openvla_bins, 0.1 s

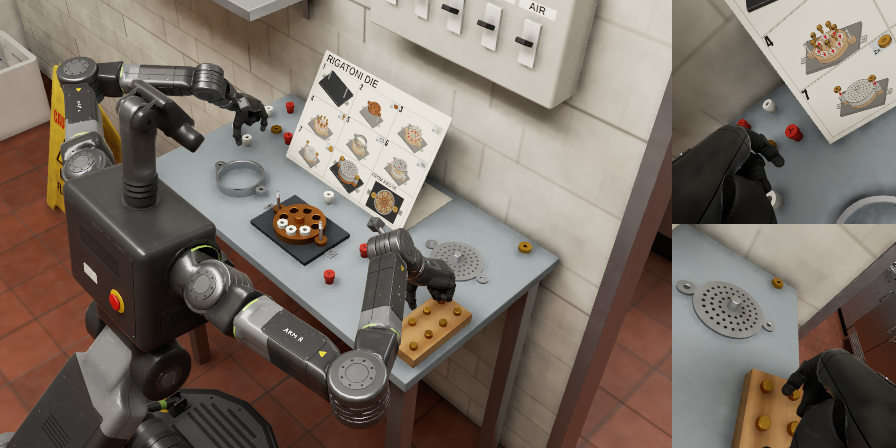R 191 154 1585, 0 74 67, 91 -28 30, 37, tips 15 11 124, 15 82 126, 6 44 74, -10 40 66, -22 39 60. L -220 -234 1994, 0 75 67, -67 49 -55, 46, tips 15 -5 124, 15 -88 125, 6 -44 74, -10 -40 66, -21 -39 60. Base. Camera 1245, 0 -74 -67

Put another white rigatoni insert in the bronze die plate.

128 128 128 128 128 128 99 128 128 128 128 128 128 128 128 128 128 128 128 128 128 128 124 121 138 128 129 129 122 128 128 128 128 128 128 128 128 128 128 128 128 128 128 128 128 128 128
